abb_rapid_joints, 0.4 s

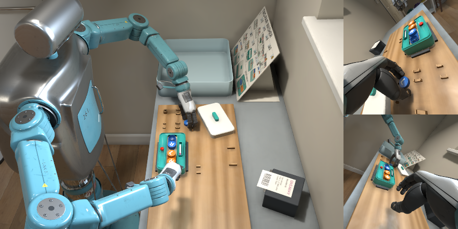R joints 102 69 -118 112 130 -29 -54, 431 -214 130, 0 25 -97, 41 88 22, 33, tips 15 23 125, 24 71 125, 6 71 125. L joints 75 52 -93 102 79 -36 -11, 476 171 39, 0 0 -100, -51 86 0, 40, tips 15 -19 125, 24 -74 125, 6 -74 125. Torso joints 308. Base. Camera 513 -891 1067, -7 73 -68, 100 5 -5
T_ROB_R: MoveAbsJ [101.9,69.5,-117.8,111.6,129.8,-29.4,-54.4], vmax, fine, tool0;
T_ROB_R: g_MoveTo 33.5;
T_ROB_R: Set_thumb [15.2,22.5,124.6];
T_ROB_R: Set_index [24.0,71.3,125.1];
T_ROB_R: Set_middle [6.1,70.7,125.1];
T_ROB_L: MoveAbsJ [74.9,52.4,-93.5,101.9,78.6,-35.8,-10.7], vmax, fine, tool0;
T_ROB_L: g_MoveTo 40.0;
T_ROB_L: Set_thumb [15.1,-19.2,124.5];
T_ROB_L: Set_index [23.7,-74.4,125.5];
T_ROB_L: Set_middle [6.4,-74.1,125.4];
Set_torso [307.5];
Set_base [0.0,0.0,0.0];

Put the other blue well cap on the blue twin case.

T_ROB_R: MoveAbsJ [101.9,69.4,-117.8,111.5,129.9,-29.4,-54.4], vmax, fine, tool0;
T_ROB_R: Set_thumb [15.4,22.8,124.6];
T_ROB_R: Set_index [23.9,71.1,125.0];
T_ROB_R: Set_middle [6.2,70.3,125.1];
T_ROB_L: MoveAbsJ [74.8,52.3,-93.5,101.7,78.5,-35.7,-10.8], vmax, fine, tool0;
T_ROB_L: g_MoveTo 29.0;
T_ROB_L: Set_thumb [15.3,-25.1,124.5];
T_ROB_L: Set_index [23.7,-69.4,125.5];
T_ROB_L: Set_middle [6.4,-69.0,125.3];
Set_base [0.0,-0.1,0.0];
